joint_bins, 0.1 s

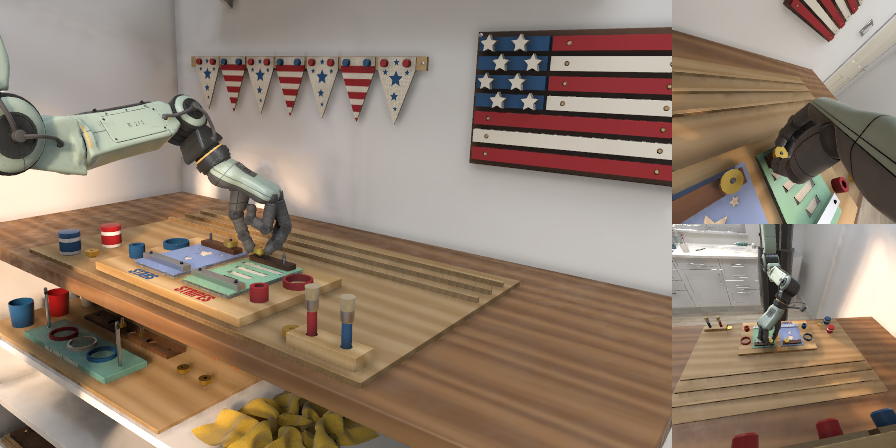R joints -34 7 88 -36 -79 67, 562 194 68, 4 -2 -100, 86 -51 4, 18, tips 20 37 148, 30 74 149, 8 75 150, -13 52 67. Torso joints 780. Base. Camera 192 -825 380, 45 86 -24, 89 -45 2

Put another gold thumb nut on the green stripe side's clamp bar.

126 138 114 126 110 155 7 128 128 128 128 128 128 128 128 128 128 128 128 128 128 128 128
